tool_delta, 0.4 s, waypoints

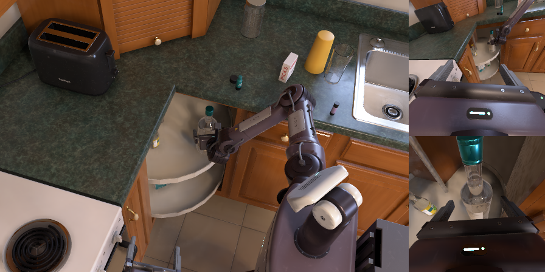R 104 1326 1006, -12 48 87, 99 -1 14, 110. L -65 1032 394, 0 31 95, 95 29 -10, 110. Camera 1494, 5 80 59, 100 -6 0

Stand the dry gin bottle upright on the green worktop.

R498500547500500500500 L500500500500500500500
